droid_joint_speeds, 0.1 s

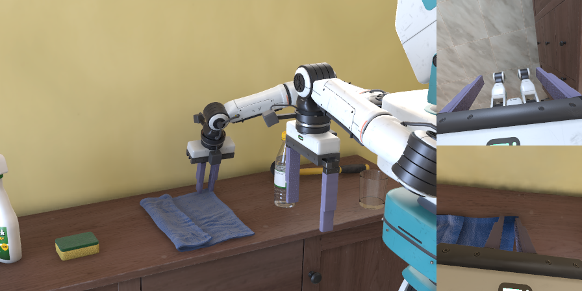R joints 86 94 -101 84 -109 73 -96, 332 -710 23, 0 -34 -94, -100 -2 0, 26. L joints 110 11 -81 94 -69 100 -93, 373 -13 257, 0 0 -100, 0 -100 0, 128. Torso joints 319. Camera 990 1088 835, -34 -88 -34, -93 36 0

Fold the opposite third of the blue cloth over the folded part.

[0.00, -0.01, -0.01, -0.02, 0.01, -0.01, -0.01, 0.80, 0.00, -0.01, 0.00, -0.02, 0.00, 0.00, -0.01, 0.00, 0.000]
